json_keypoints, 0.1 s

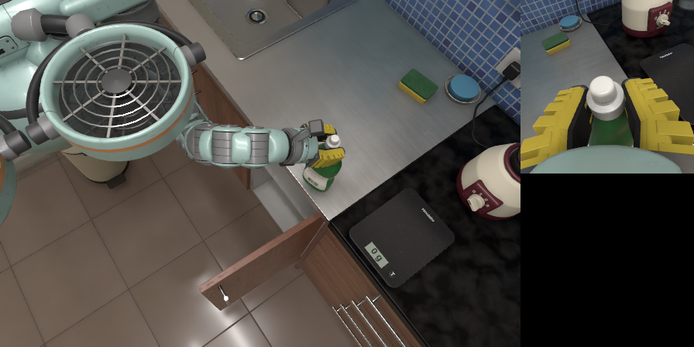R 440 -498 606, 87 -29 -40, -31 -95 0, 27. Camera 91 -697 1282, 25 31 -92, 82 -57 4
{"arm": {"points": [335.6, -463.8, 654.7, 447.2, -476.0, 606.2, 432.5, -520.3, 606.0]}}

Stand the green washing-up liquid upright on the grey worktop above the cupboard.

{"arm": {"points": [379.8, -458.3, 655.0, 487.2, -484.8, 606.9, 478.8, -507.7, 606.8]}}
